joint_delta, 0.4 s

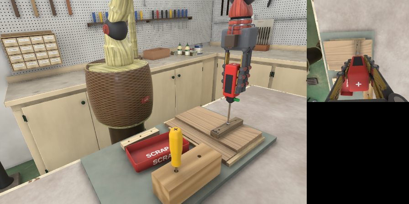R joints 6 33 7 92 -3 47 103, 672 -73 222, 1 -4 -100, 96 -30 2, 41. Torso joints 405. Base. Camera 821 -686 435, -58 71 -41, 79 61 -7

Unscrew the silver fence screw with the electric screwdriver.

R501487497504495512501491 B500500500
